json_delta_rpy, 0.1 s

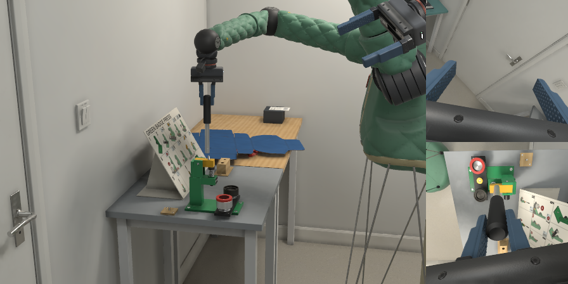R 703 -26 402, 1 0 -100, 98 20 1, 26. L 218 762 704, 88 24 -40, 41 -82 41, 110. Base. Camera 236 1937 842, 21 -94 -28, -98 -22 -1

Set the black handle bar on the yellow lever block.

{"right": {"position": {"x": 0.0, "y": -2.8, "z": -5.1}, "rotation": {"roll": 0.1, "pitch": -0.1, "yaw": 0.7}, "grip": 0.00}}
